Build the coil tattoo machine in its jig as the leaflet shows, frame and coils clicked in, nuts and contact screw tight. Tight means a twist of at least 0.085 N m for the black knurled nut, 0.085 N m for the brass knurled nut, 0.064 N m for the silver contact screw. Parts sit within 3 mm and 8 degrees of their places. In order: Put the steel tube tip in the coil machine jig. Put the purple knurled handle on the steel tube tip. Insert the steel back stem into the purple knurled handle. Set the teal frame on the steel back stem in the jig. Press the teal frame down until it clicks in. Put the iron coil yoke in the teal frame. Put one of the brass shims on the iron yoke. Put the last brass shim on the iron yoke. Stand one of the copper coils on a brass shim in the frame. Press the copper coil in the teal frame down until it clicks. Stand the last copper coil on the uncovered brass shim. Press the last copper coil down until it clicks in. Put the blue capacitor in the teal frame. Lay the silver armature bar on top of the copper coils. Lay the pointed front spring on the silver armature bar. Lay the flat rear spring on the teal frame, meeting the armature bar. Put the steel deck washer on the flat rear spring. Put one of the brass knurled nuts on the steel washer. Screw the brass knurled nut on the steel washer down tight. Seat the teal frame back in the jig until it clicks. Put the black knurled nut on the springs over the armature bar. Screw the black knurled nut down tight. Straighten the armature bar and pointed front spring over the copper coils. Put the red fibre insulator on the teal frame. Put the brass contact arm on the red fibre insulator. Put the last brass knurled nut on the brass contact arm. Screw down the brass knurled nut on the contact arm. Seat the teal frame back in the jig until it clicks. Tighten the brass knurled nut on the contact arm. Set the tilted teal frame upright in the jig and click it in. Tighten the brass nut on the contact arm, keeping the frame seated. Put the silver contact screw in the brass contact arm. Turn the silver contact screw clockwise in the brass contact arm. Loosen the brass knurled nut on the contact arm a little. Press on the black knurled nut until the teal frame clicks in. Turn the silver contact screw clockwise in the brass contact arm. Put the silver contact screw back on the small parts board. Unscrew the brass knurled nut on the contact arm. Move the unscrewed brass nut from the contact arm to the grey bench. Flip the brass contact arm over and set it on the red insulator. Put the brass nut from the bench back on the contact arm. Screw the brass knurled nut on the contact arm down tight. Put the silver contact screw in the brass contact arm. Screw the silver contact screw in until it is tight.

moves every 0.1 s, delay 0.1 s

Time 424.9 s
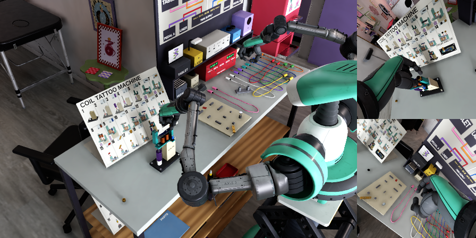C541 R576687573500600499414500550005t518533606i518562608m507543574r490540566l479539560e681656554 L489716497497600501586503449001t503464625i527441626m507456575r490459567l479460560e510700404

Lt512505500i489495500
Lt508501500i492500500
Lt504495499i497506499
Lt502489498i501511498
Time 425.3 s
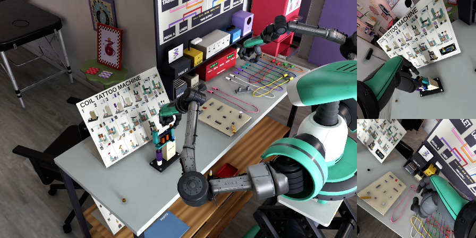C541 R576687573500600499414500550005t518533606i518562608m507543574r490540566l479539560e681656554 L489716497497600501586503449008t515469625i515437626m507456575r490459567l479460560e510700404

Lt501489498i501511498
Lt498491498i501508498
Lt498491498i502508498
Lt498491498i503509498
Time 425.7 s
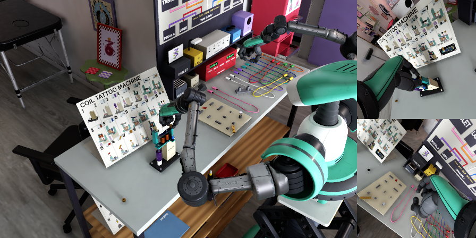C541 R576687573500600499414500550005t518533606i518562608m507543574r490540566l479539560e681656554 L489716497497600501586503449002t514466625i516441626m507456575r490459567l479460560e510700404

Lt498490498i504509498
Lt498489498
Lt498488498i503509497
Lt499488498i502510497
